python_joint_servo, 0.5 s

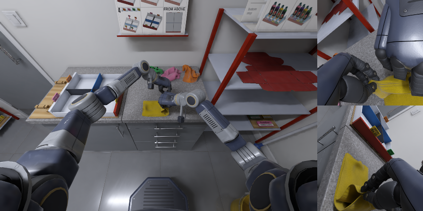R joints 38 40 -69 92 54 -56 -44, 534 -33 83, 37 7 -93, 27 95 18, 0, tips 13 39 125, 24 47 125, 6 51 126, -10 43 56, -22 41 51. L joints 5 71 -69 38 96 -61 -57, 624 -42 92, 1 -8 -100, -21 97 -8, 0, tips 17 -46 122, 28 -56 126, 4 -54 124, -10 -43 56, -22 -41 51. Torso joints 651. Base. Head 0 52. Camera 110 -1 635, 61 0 -79, 0 -100 0
right.servo_j([0.663, 0.707, -1.207, 1.611, 0.941, -0.985, -0.776])
right.gripper.move(0.000)
right.move_thumb(0.013, 0.039, 0.125)
right.move_index(0.024, 0.047, 0.125)
right.move_middle(0.006, 0.051, 0.126)
right.move_ring(-0.010, 0.043, 0.056)
right.move_little(-0.022, 0.041, 0.051)
left.servo_j([0.091, 1.236, -1.200, 0.670, 1.669, -1.071, -0.999])
left.gripper.move(0.000)
left.move_thumb(0.017, -0.046, 0.122)
left.move_index(0.028, -0.056, 0.126)
left.move_middle(0.004, -0.054, 0.124)
left.move_ring(-0.010, -0.043, 0.056)
left.move_little(-0.022, -0.041, 0.051)
torso.move(0.651)
base.move(0.000, 0.000, 0.000)
head.move(0.000, 0.908)

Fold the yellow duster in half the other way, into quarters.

right.servo_j([0.471, 0.762, -1.229, 1.486, 0.866, -0.929, -0.688])
right.move_thumb(0.021, 0.078, 0.104)
right.move_index(0.017, 0.030, 0.116)
right.move_middle(0.004, 0.032, 0.114)
right.move_ring(-0.011, 0.043, 0.056)
right.move_little(-0.021, 0.041, 0.052)
left.servo_j([0.164, 1.186, -1.166, 0.607, 1.704, -1.127, -1.199])
left.move_thumb(0.020, -0.074, 0.105)
left.move_index(0.020, -0.036, 0.116)
left.move_middle(0.005, -0.039, 0.115)
left.move_little(-0.021, -0.041, 0.051)
